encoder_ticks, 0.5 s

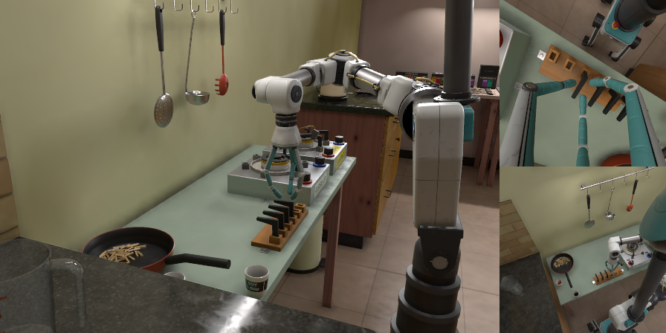R joints 113 51 -106 121 -80 84 161, 402 -147 884, -6 0 -100, 7 100 0, 30, tips 0 -21 199, 19 11 200, -18 11 200. Torso joints 263. Camera 141 1017 1357, 29 -90 -31, -95 -31 1
3330,2632,846,3419,1139,3002,3883,30,0,-21,199,19,11,200,-18,11,200,263

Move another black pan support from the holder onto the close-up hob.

3327,2632,845,3418,1136,2998,3888,30,0,-22,199,19,11,200,-19,12,200,263
